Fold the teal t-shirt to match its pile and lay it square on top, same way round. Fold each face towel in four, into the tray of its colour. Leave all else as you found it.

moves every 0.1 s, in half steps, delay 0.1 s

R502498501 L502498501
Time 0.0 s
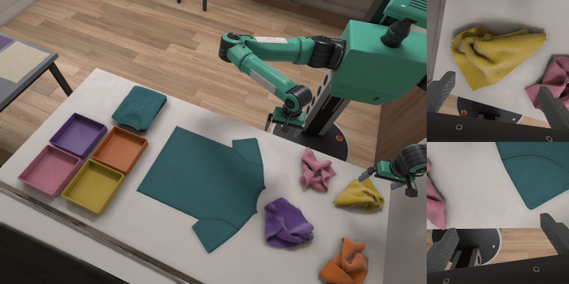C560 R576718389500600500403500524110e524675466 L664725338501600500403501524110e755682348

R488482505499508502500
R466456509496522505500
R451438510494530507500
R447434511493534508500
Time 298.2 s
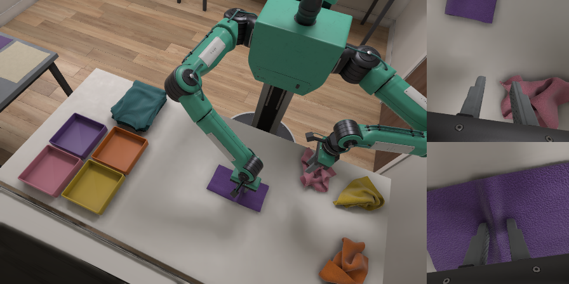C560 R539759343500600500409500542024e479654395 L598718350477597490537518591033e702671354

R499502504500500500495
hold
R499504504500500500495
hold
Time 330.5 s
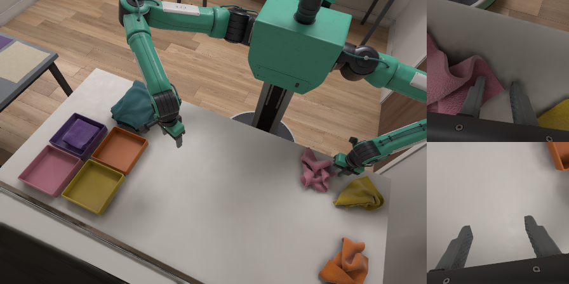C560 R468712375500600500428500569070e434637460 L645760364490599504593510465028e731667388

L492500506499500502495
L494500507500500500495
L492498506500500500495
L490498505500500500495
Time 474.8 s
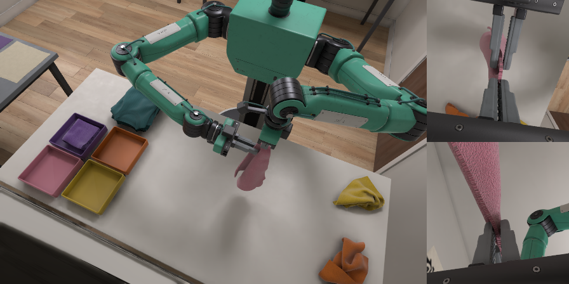C560 R540674345592509463537500593009e426666433 L543663343500600500540500592003e633631349

R499520502
R498524501
R498528501
R498530501
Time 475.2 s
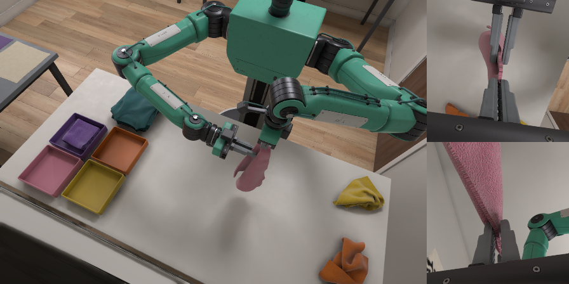C560 R540679345592509463537500593009e426671434 L543663343500600500540500592003e633631349

R498530501
R497532503e502520501
R497532503
R498532501
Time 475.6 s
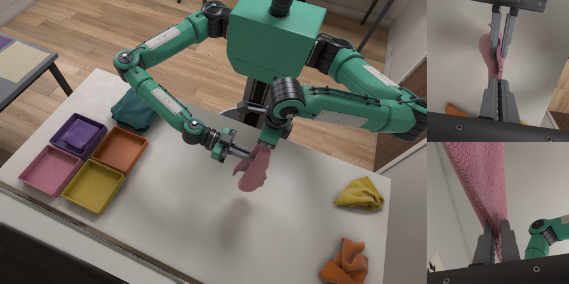C560 R539686345592509463537500593009e426675434 L543663343500600500540500592003e633631349

R498532501
R497530503501500502500
R494530505503500505500
R494530505503500505500
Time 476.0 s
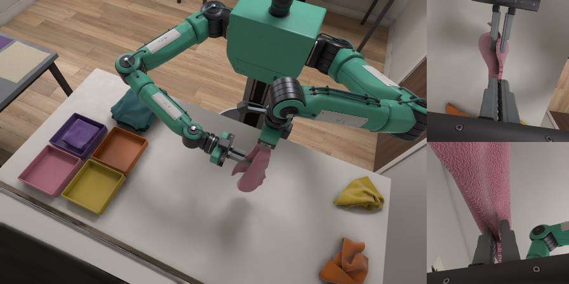C560 R538693345592510463537500593009e426678435 L543663343500600500540500592003e633631349

R494530505503500505500
R494530505502500507500
R494530505502500507500
R494530505502500507500
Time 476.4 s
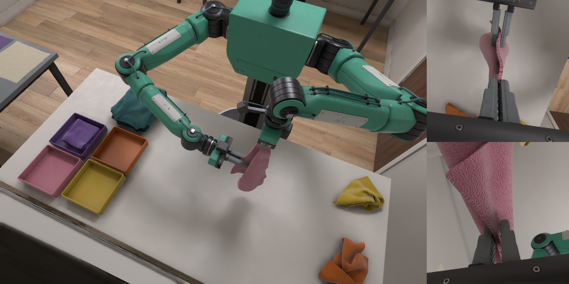C560 R537699345592514463537500593009e426679435 L543663343500600500540500592003e633631349

R494530505
R493526504503500505500
R492524506502500507500
R492520506502500507500
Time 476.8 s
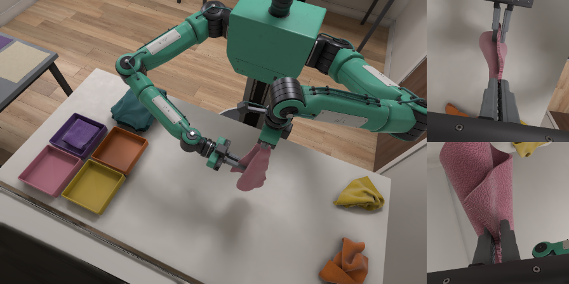C560 R535706345591518463537500593009e426679436 L543663343500600500540500592003e633631349

R494520507502500507500
R494520505502500507500
R494520505502500507500
R493520504504500507500
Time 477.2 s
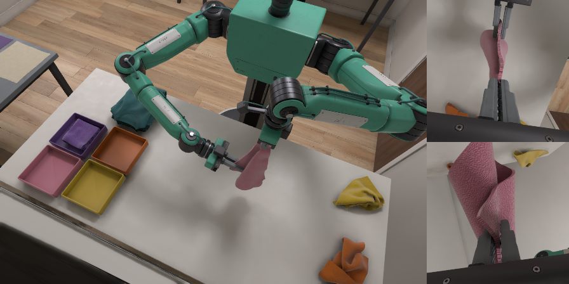C560 R534710346590523464537500593009e425678436 L543663343500600500540500592003e633631349

R492518506504500507500
R496510505
hold
hold
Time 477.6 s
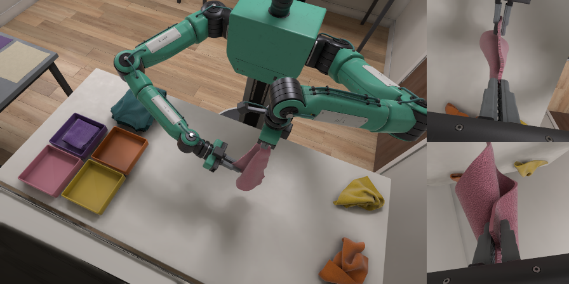C560 R533714347589527464537500593009e425676436 L543663343500600500540500592003e633631349

hold
hold
hold
hold
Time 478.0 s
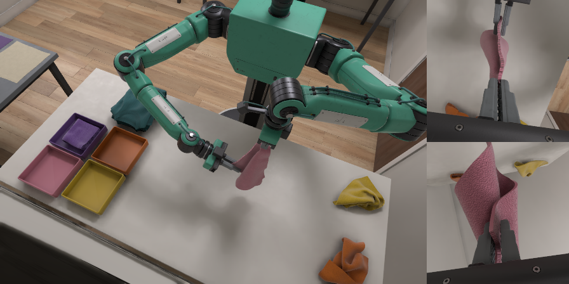C560 R533714347589528464537500593009e425676436 L543663343500600500540500592003e633631349

hold
hold
hold
hold
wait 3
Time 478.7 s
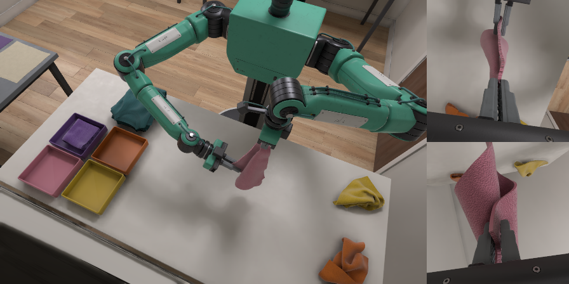C560 R533714347589528464537500593009e425676436 L543663343500600500540500592003e633631349

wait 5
R497504503e500500500
R494512505
R494514505
R494514505
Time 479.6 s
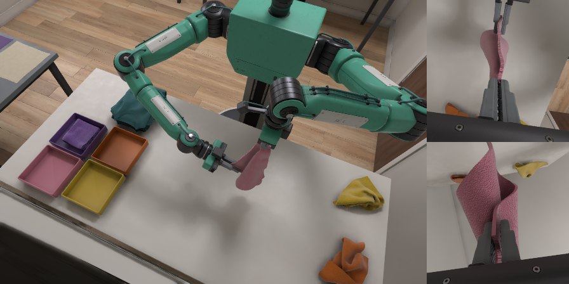C560 R532716347589528464537500593009e425677436 L543663343500600500540500592003e633631349

hold
R499502504
hold
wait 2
R500498500500500500497
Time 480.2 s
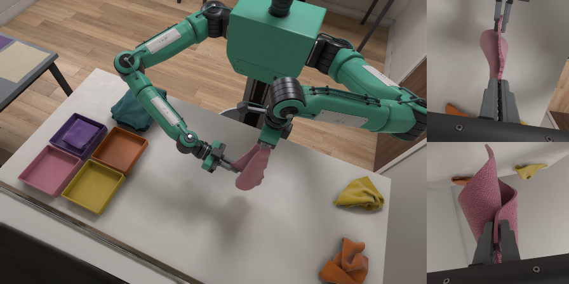C560 R531717348589528464537500593009e425678437 L543663343500600500540500592003e633631349

hold
R501498502500500500497
hold
hold
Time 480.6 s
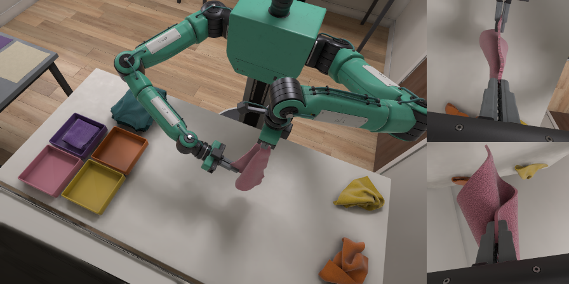C560 R531717347589528464537500593003e425678437 L543663343500600500540500592003e633631349

R501498502500500500504
hold
hold
hold
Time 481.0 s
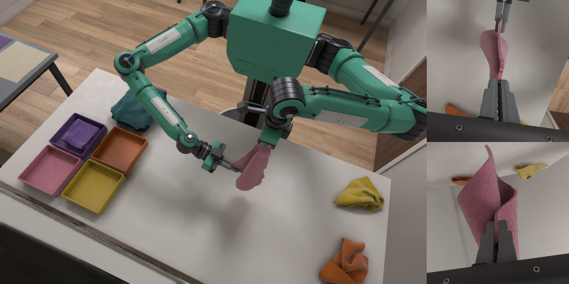C560 R531717348589528464537499593003e425678437 L543663343500600500540500592003e633631349

hold
hold
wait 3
R495494509500500506500 L509498505499500502500
R490488518503500511500 L517496507501500504500
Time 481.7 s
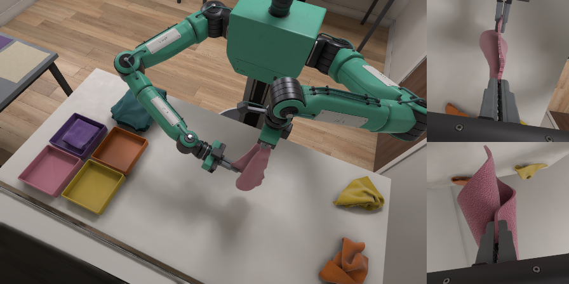C560 R531717348589528464537499593003e424676437 L543663343500600500540500592003e633631349

R484484525506500516500 L521494508502500507500
R484484526508500517500 L520494510504500507500
R482482526507500519500 L517494511504502507500
R481480528508500521500 L519494512504502507500
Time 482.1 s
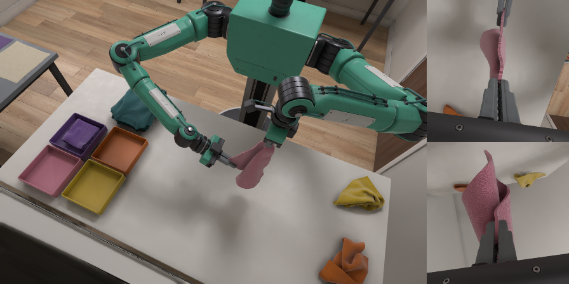C560 R528714352585539465538500593003e422661438 L547663344495600502540500592003e639633350

R480476532510500524500 L521496513503500509500
R480476534510500524500 L523500515503500509500
R478476533509500526500 L520502516505500510500
R475476534511500526500 L520504516505500510500
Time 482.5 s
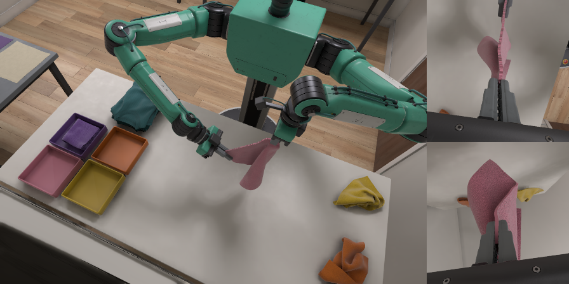C560 R523709359576557469538500593003e424639440 L552663347488599505541500591003e647636351

R477474535511500526500e536388511 L521508515505500510500
R477474535511502526500e542392513 L520512516505500512500
R477476535512502529500 L520514518505500512500
R478478537512500529500 L519518520503500509500
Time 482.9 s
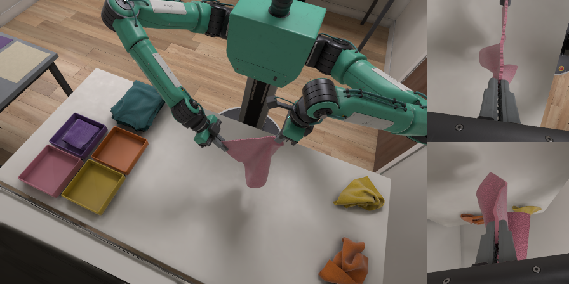C560 R518705366565570472539500592003e433616444 L555665349481598508540500592003e655641352

R479478535510500528500 L517522520503500509500
R479480535511500526500 L515526519505500510500
R482482534511502526500e548438514 L513528519505500512500e534524512
R482482534511502526500e542450513 L511530520505502512500e534522512
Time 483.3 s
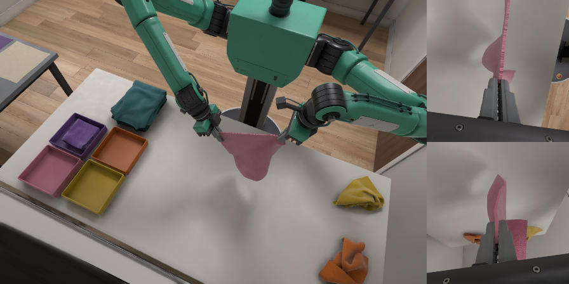C560 R514701373550584479539500592003e443600448 L559671353474596512540500592003e662646354

R484484533512502524500e535462510 L511530520503502509500
R485484529512500524500e529470509 L509532519504500507500
R486488527510500524500e525478505 L507532519504500507500
R488488526508500521500e520482504 L507532519503500509500
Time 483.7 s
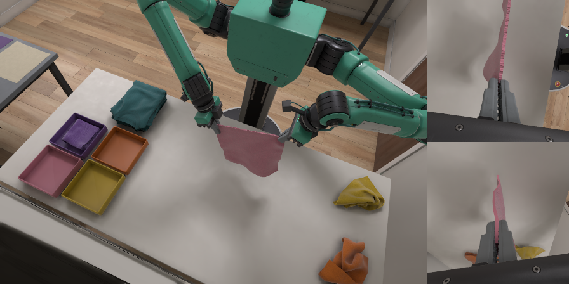C560 R510698379532594486540500592003e450592451 L561679357466593515540500591003e669651357

R490488526509500519500e518484501 L506530516503500509500
R491488524509502517500e519486499 L504526516502500507500
R492490521508502515500e517488499 L502524515503500505500
R493492517506500514500e513492498 L502520513
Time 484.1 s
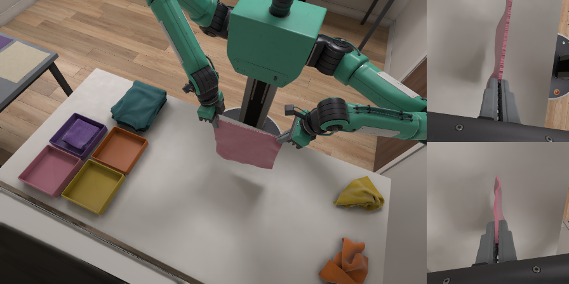C560 R509696383521597491541500591003e454589451 L561684360461591517540500592003e673655359

R495494511 L502512507501500502500
hold
hold
hold
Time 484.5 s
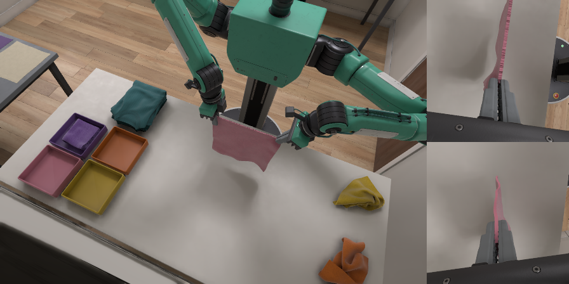C560 R509695385516599493540500592003e455588452 L562687361459589518540500592003e674656360

hold
hold
hold
R498512499e487516488 L500510500
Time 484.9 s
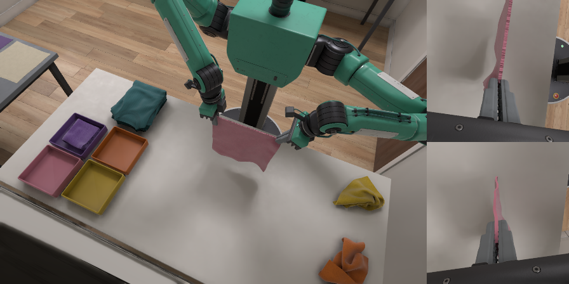C560 R508695385516599493540500592003e455588451 L561687361459589518540500592003e674656360

R497526497e476532476 L499524498
R497532495e469540472 L495530494
R495532494e469542472 L496530493
R494528492501500498500e466546473 L495526490501500498500
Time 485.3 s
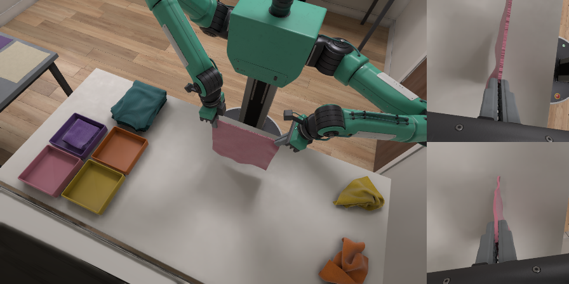C560 R508700384516599493540500592003e450595447 L561692360459590518540500592003e674658359

R491524487502500499500e464552475 L492520485503500497500
R491520483505500497500e464554475 L491518481
R489520482505500497500e468554476 L490520478503500497500
R491520483503500497500e477544479 L491518481503500497500
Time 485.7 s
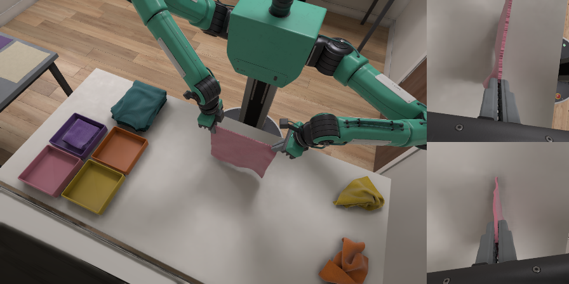C560 R507706380517599496540497592003e443605442 L559697356461590520540497592003e672660358

R491522483503500497500 L491520481505500497500
R488526476505500497500 L490526472505500497500
R482534468507500498500e485554466 L486534464506500495500
R482540463507500496500e477568464 L483536459506500495500
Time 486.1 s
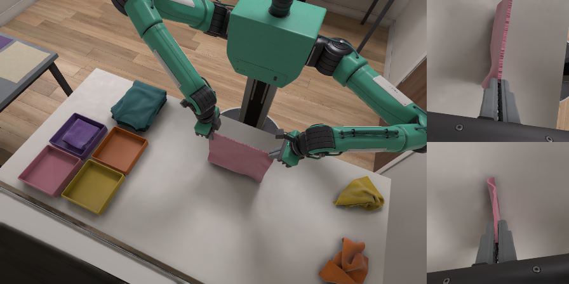C560 R505710375518598499540494591003e441612437 L557702351462589523540493591003e668663355

R480540463506502495500e483564466 L481536459506500495500
R480538463506502495500e495552467 L481536459505500497500
R482536463506500495500 L483536459505500497500
R484538464505500497500 L485538460506500495500
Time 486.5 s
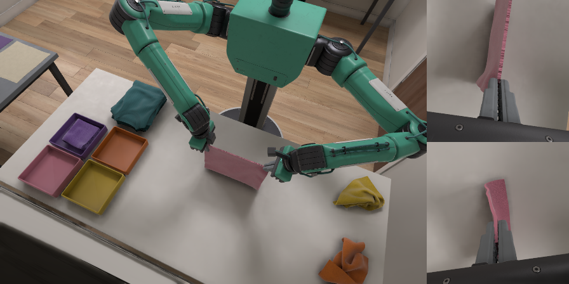C560 R501719367521598504540488591003e439623431 L553710343464589528540488591003e662666352

R482538463507500498500 L483538459506500495500
R480538463507500496500 L481536459506500495500
R482538463506500495500 L483536459505500497500
R482538463505500497500 L483536459505500497500e458514486
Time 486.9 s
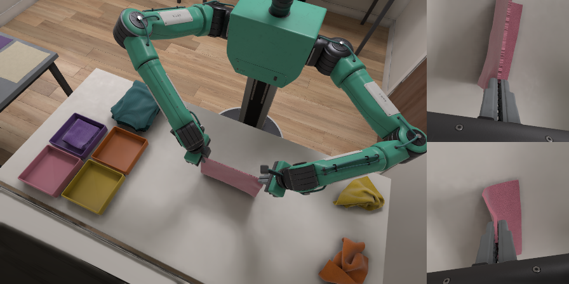C560 R497726358522597509540482590003e441633424 L549718334466588532540483590003e654670349

R482536463505500497500 L483536459506500495500e456512487
R481534465505500497500 L485530460505500497500e456512487
R481530465 L484530462502500499500
R481530465501500498500 L484528464501500498500
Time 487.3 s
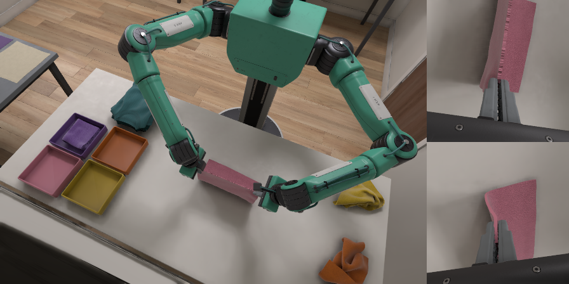C560 R494734350524596513540478589003e443641419 L545725325467587536540479589003e646673347

R481526465501500498500 L484526462501500496500
R481528465502500499500 L484526462
R483528466502500499500 L484526462501500498500
R483530466 L484526462501500498500
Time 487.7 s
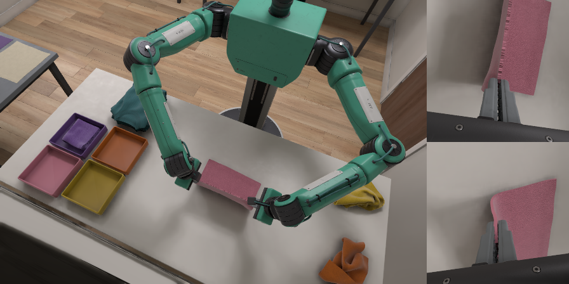C560 R490741342525596514539476589003e447649414 L541732316468587537540477589003e638676346

R483528466501500498500 L486528464
R481528465 L484528464501500498500
R481528465501500498500 L484526462502500499500
R481528467502500499500 L484526462e437508496
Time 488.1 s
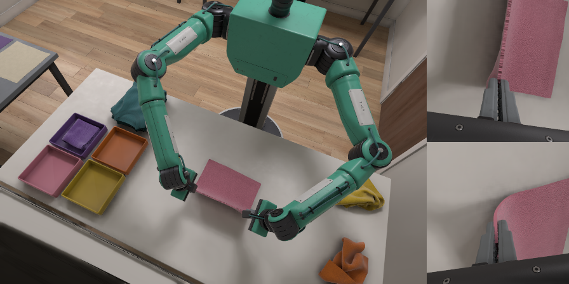C560 R486747334526595515539475589003e452657410 L538738308468587539540475588003e628679345

R482526468 L487526467501500498500
R489516480 L492514479
R495506494
R497500503
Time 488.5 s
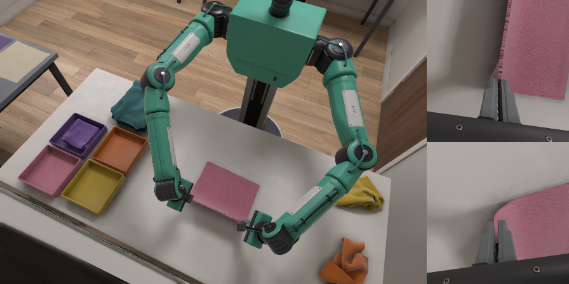C560 R484750329526595517539474588003e457663406 L536742303469586539540474588003e621680344

hold
hold
R500492508496500501500 L504490507496500499500
R504484516493500502500e485474510 L508480517491500502500
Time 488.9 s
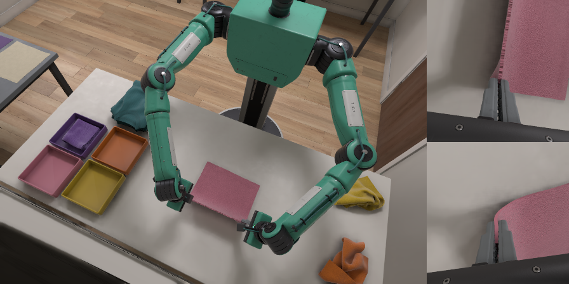C560 R484750329526595516539475589003e456662407 L536742304469587539539475588003e623680344

R506476521491500503500 L512472522491500503500
R506474521489500503500 L512472522490500505500
R504478520489500503500 L511474520491500503500
R504480520488500505500 L509476519489500503500
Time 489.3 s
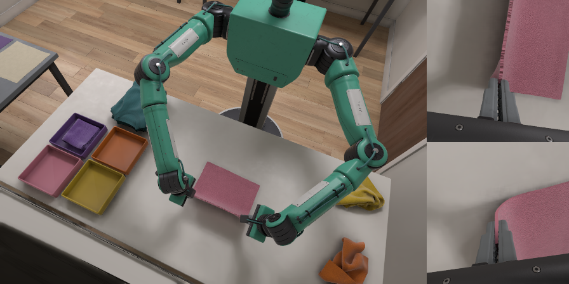C560 R486746332523597509540482590003e450653411 L538738308466588532540482590003e632677345

R507482525486500506500 L513478527484500506500
R512482531481500509500e471464529 L517478534481500509500
R513482535478500510500e468468532 L520478539478500510500
R514484538479500508500e472468529 L519482541479500508500
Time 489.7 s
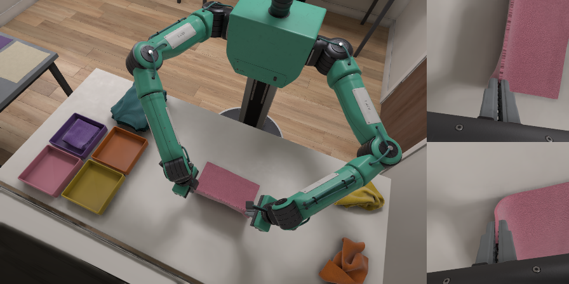C560 R488742338517599498540495591003e445645417 L540734313461590522540495591003e645675347

R514494538477500508500e476474526 L519492541479500508500
R514502538476500510500e476484524 L521500542479500508500
R516506538478500510500e479492521 L521504542476500510500
R514506538479500508500e480498519 L521506542476500510500
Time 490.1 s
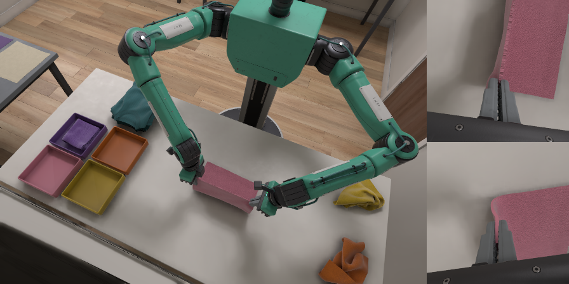C560 R492741345510598482540513591003e440639422 L544733322455589508540512591003e657674351

R513512535479500508500e481510515 L518512537479500508500
R511518533479500508500e480522513 L516516532479500506500
R510522528481500507500e478536510 L514520529479500506500
R510522528481500507500e479544508 L514520529479500506500
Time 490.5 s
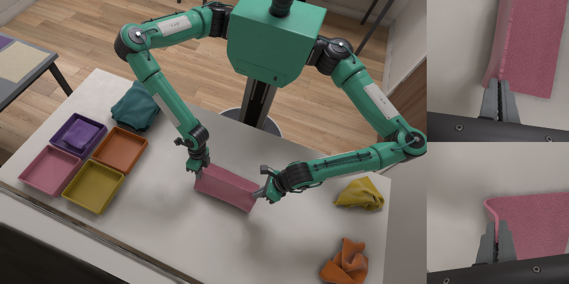C560 R495745352504594466538530587003e436642425 L548736330449586493539530587003e665676355

R510520528481500509500e484538506 L514522529479498506500
R510520528481500509500 L514520529479498506500
R509522526481500507500 L515522527482500505500
R510522524483500508500 L513520525484500506500
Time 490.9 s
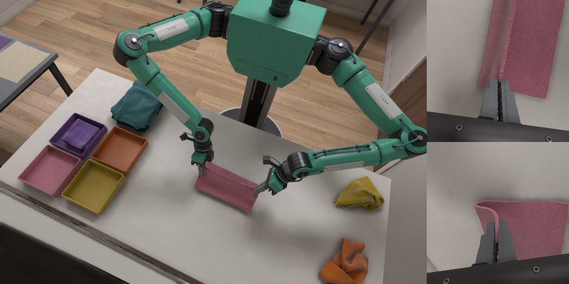C560 R497748356499589455537542583003e433649426 L550740335446582482537542583003e671678359

R507522525483500508500 L512522524484498506500
R507520525483500508500 L512522524482498505500
R507522525483500508500 L512522524482498505500
R508522523483500508500 L512520524482498505500
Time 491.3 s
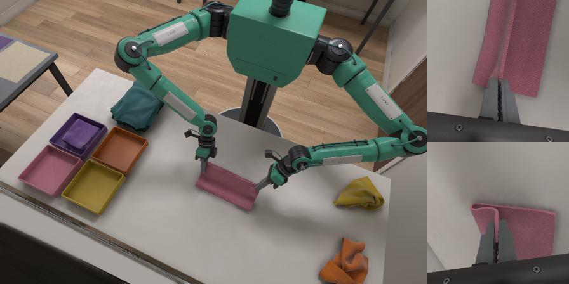C560 R499752361494583445534554577003e432657426 L553745340442577473534553578003e675683362

R506518521486500506500 L510518522484498504500
R506516516490500505500 L508516517487498500500
R504514516493500504500 L507514512489498501500
R502512513493500504500 L507512512489496501500
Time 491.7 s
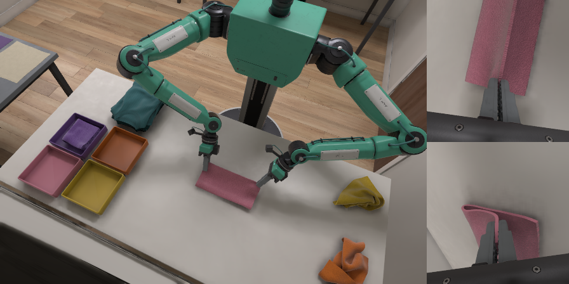C560 R501756364491578438532562572003e433664425 L555749344441573465532561572002e677688365

R502508509
Re501502498 L501500504496498499500
R499500504498500499500 Le495496494
hold
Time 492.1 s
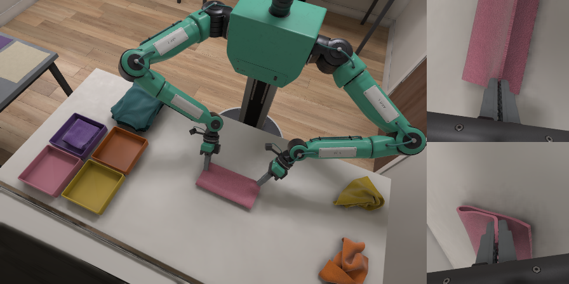C560 R501757365490576435531564570003e433665425 L555751345441571461531564570002e677689366

hold
hold
R499498504 L503498503
R499496504500500500515 L503498503500500500515
R499492504 L503498503
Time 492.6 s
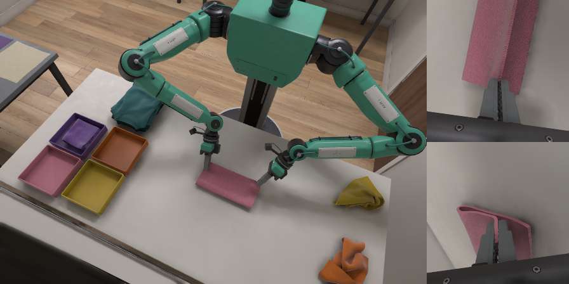C560 R501757365490575435531564570004e433665425 L555751345441571461531564570002e678689366

R501492504 L501496502
L501494504
R501496504 L505490506
R503492511 L508486509
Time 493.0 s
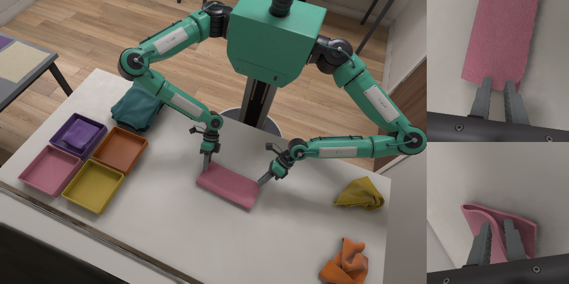C560 R501756365490575435531564570018e432664426 L556750345441571461531564570017e679688366

R503488518 L509484511
R504486520 L511484514
R504488522e500492500 L511486514
R504488522 L511486514
